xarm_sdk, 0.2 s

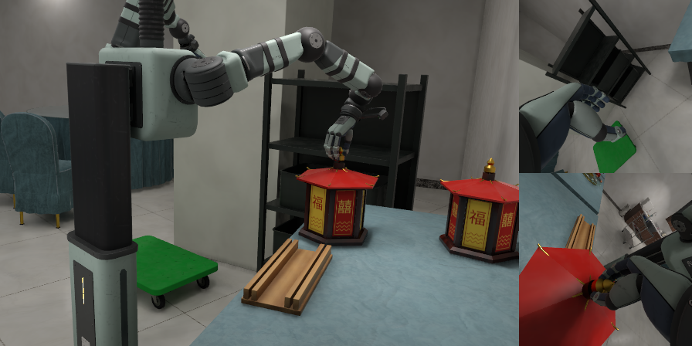R 456 -347 244, -1 -1 -100, -100 7 1, 21, tips 12 22 104, 17 56 105, 3 56 105, -10 51 102. L 451 267 430, 0 -1 -100, -100 0 0, 51, tips 13 -7 104, 18 -71 105, 3 -71 105, -11 -71 102. Base. Camera -672 -1080 487, 71 66 -22, 69 -73 4
right.set_servo_cartesian([456.5, -346.9, 244.2, 179.3, -0.9, -94.2])
right.set_gripper_position(221)
right.move_thumb(12.3, 22.2, 104.2)
right.move_index(17.0, 55.7, 105.5)
right.move_middle(3.4, 55.7, 105.3)
right.move_ring(-10.4, 50.6, 102.4)
left.set_servo_cartesian([451.4, 266.7, 429.6, 179.9, -0.3, -89.7])
left.set_gripper_position(542)
left.move_thumb(13.1, -7.1, 104.4)
left.move_index(18.2, -71.3, 105.4)
left.move_middle(2.8, -70.9, 105.2)
left.move_ring(-10.5, -71.2, 102.2)
base.move(0.0, 0.0, 0.0)

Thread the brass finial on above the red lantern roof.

right.set_servo_cartesian([456.8, -347.1, 242.6, 179.6, -0.5, -104.7])
right.set_gripper_position(63)
right.move_thumb(15.3, 40.4, 99.1)
right.move_index(16.4, 43.9, 102.2)
right.move_middle(3.9, 49.0, 103.1)
right.move_ring(-10.4, 51.0, 102.4)
left.set_servo_cartesian([451.8, 267.0, 429.3, 179.9, -0.3, -89.7])
left.set_gripper_position(546)
left.move_thumb(13.1, -6.9, 104.4)
left.move_index(18.2, -71.5, 105.4)
left.move_middle(2.8, -71.0, 105.2)
left.move_ring(-10.5, -71.0, 102.2)
